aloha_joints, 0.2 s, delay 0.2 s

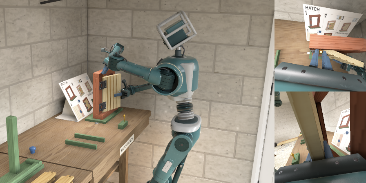R joints 34 52 -49 67 -16 64 -111, 533 -253 159, 36 93 1, 93 -36 0, 22. L joints 102 -2 -85 73 70 -83 65, 554 -112 355, 53 -12 -84, -19 -98 2, 13. Torso joints 445. Base. Camera -299 1933 804, 28 -93 -25, -96 -29 4
[1.775, -0.039, -1.478, 1.268, 1.225, -1.442, 1.141, 0.12, 0.595, 0.903, -0.850, 1.161, -0.283, 1.114, -1.937, 0.20, 0.445, 0.000, 0.000, 0.000]

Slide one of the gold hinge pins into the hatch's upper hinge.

[1.750, -0.031, -1.492, 1.291, 1.205, -1.428, 1.159, 0.07, 0.591, 0.902, -0.845, 1.163, -0.276, 1.118, -1.942, 0.00, 0.445, 0.000, 0.000, 0.000]
